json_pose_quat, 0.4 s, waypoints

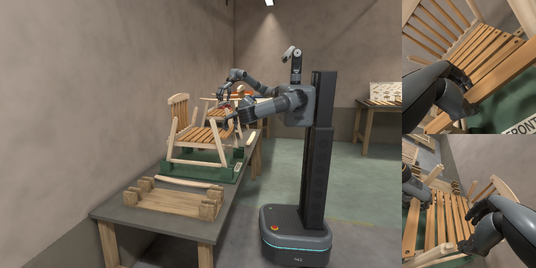R 501 -222 460, 7 9 -99, 70 70 11, 45, tips 16 16 124, 26 78 125, 6 77 124, -15 78 121. L 452 -35 275, 5 10 -99, -98 19 -3, 31, tips 17 -22 124, 26 -70 125, 6 -70 125, -14 -67 120. Base. Camera 393 1573 703, 16 -95 -27, -99 -15 -4
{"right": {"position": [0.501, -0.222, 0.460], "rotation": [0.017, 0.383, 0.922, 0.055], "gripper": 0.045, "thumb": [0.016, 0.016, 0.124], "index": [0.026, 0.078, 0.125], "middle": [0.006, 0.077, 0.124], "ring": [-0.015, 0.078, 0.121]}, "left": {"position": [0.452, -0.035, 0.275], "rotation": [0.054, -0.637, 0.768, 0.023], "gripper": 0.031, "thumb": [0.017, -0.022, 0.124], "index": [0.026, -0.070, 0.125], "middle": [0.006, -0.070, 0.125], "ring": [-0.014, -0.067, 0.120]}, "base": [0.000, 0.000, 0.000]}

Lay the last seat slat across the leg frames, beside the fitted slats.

{"right": {"rotation": [0.016, 0.383, 0.922, 0.055], "thumb": [0.016, 0.015, 0.123], "index": [0.027, 0.077, 0.125], "ring": [-0.016, 0.078, 0.121]}, "left": {"position": [0.475, -0.039, 0.255], "rotation": [0.053, -0.636, 0.770, 0.022], "gripper": 0.016, "thumb": [0.018, -0.038, 0.120], "index": [0.025, -0.061, 0.122], "middle": [0.006, -0.066, 0.124], "ring": [-0.015, -0.067, 0.120]}}
